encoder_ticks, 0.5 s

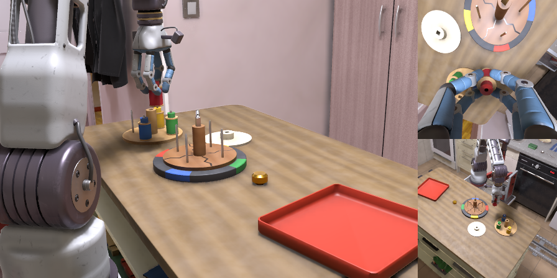R joints -51 14 99 0 67 -159, 624 396 161, 0 0 -100, -86 -51 0, 10, tips 19 -14 146, 18 12 146, -18 12 146, -18 -14 146. Torso joints 323. Base. Camera 251 -664 373, 42 86 -30, 89 -44 -4
1463,2212,3173,2049,2805,234,10,19,-14,146,18,12,146,-18,12,146,-18,-14,146,323,0,0,2048

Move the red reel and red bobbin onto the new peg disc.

1370,2360,2956,2050,2870,302,0,18,-7,143,18,1,142,-18,1,141,-18,-3,142,323,0,0,2048
